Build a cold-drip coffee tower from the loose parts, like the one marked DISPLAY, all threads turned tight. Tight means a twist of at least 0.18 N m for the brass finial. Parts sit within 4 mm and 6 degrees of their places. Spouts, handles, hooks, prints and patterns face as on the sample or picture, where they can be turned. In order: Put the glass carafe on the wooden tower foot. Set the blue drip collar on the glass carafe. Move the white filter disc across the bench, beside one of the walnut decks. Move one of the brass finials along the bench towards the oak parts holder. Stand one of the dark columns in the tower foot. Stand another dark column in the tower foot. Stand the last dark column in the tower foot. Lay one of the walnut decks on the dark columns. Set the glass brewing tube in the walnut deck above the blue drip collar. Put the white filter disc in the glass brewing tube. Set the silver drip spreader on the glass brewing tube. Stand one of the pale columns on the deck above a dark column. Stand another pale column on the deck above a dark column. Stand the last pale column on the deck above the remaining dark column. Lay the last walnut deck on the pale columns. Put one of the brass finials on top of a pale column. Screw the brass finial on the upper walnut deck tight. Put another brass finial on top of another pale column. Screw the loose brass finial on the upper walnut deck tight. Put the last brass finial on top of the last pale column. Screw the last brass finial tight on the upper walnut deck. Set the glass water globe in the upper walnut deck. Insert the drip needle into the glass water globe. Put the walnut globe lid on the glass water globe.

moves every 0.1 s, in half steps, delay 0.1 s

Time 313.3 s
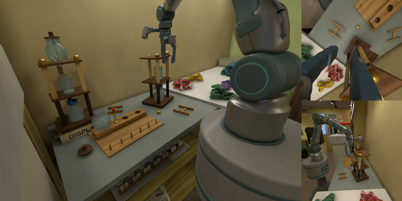C524 R518540465499600509405496531039e558435383

R462612446499492502500
R465618457494494501500
R466620463492494500500
R468622471491494498500
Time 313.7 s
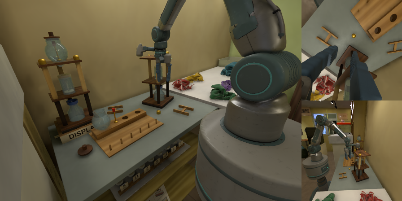C524 R509565454497600507403496526039e551438386

R471622476493494496500
R477614483493496498500
R483598488496496499500
R490576492496496499500
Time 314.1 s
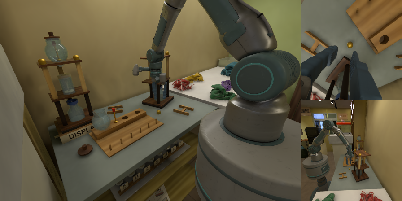C524 R503590450500600501402500522039e539450399

R494556493
R497532497
R500514498500500500500
R502504500
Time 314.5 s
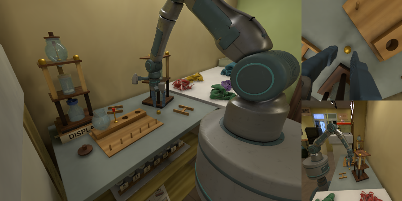C524 R502601449501600499402501521039e533458405

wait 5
R502496500
hold
R502496500
R502496500
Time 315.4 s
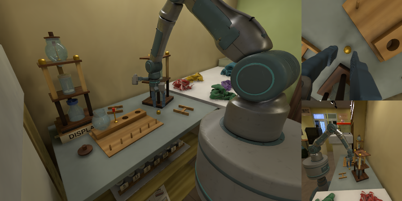C524 R502602449501600499402501521039e533458406

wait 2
R502514500
R502534500
R502546500
R500544500
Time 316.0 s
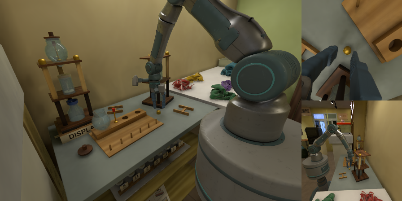C524 R502604449501600499402501521039e532461407

R501534498
R501520498500500500496
R505508497
R508500498
